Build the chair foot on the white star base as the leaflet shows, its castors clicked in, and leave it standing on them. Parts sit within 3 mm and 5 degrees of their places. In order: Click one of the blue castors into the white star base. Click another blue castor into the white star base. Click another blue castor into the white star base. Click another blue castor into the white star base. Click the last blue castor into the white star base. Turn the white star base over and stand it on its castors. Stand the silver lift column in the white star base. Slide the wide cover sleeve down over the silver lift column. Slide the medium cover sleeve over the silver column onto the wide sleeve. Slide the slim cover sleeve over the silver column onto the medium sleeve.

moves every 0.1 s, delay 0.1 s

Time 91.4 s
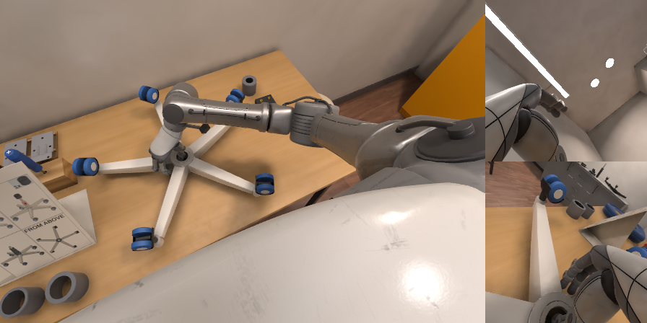C561 R448670341500600501430501429034t514525634i526575635m507575635r489544572e546613336 L390547316590500543497600507104t509510633i526387635m507388635r489457571e353574214

Rt500503500i500495500m500496500
Rt500503500i500495500m500496500
Rt501503500i500495500m500501500
Rt501503500i500501500m500501500
Rt501503500i500501500
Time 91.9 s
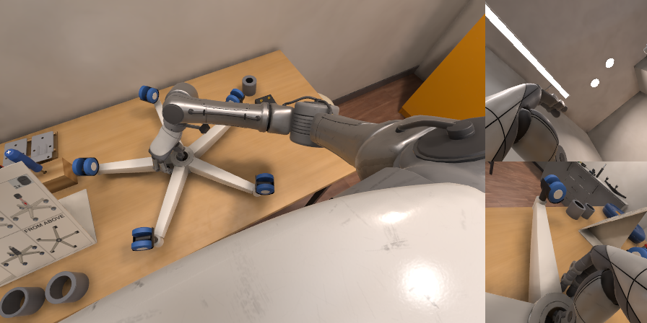C561 R448670341500600501430501429027t515529634i526570636m507574635r489544572e546613336 L390547316590500543497600507104t509510633i526387635m507388635r489457571e354574214

Rt501504500
hold
Rt501510497i499493498m500494498r500500499
Rt503530488i498482494m499484494r500500497
Rt506546475i496474489m499476488
Rt507549471i496473488m498475487r500500497
Rt507547472m498476488r500500497
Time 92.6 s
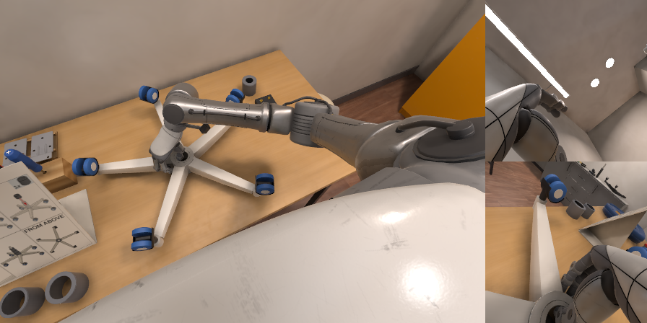C561 R448671341500600500430500429015t516536632i523565634m508570634r489544569e547613336 L390547316590500543497600507104t509510633i526387635m507388635r489457571e354574214

Rt506546473r500500497
Rt506545474r500500497
Rt505543474i496474488m493480490r500501497
R501494500t505544474i496475489m493478489r500501497 L504499500500499500500
R501484500t506544474i496477489r500501497 L510499507500498499500
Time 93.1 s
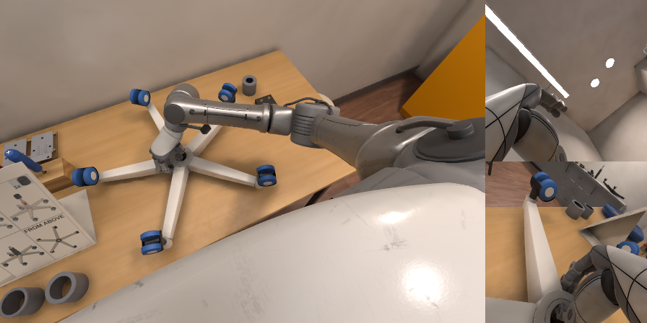C561 R448671340499600499430499429013t517538632i525565634m510569634r489544564e547613336 L390547316590500543497600507104t509510633i526387635m507388635r489457571e354574214

R500472501501501500500t506544474i499476489m497476487r500501497 L514499514501495497500
R501458501500503502500t506545472m502478488 L513495516502490495500
R502450501498502504500t506543474m503480490r500501499 L509491515503485493500
R504439503495501506500t505540475i502471487m499479489 L505489513503482492500
R504437506492501508500t506541474 L503489513501481491500
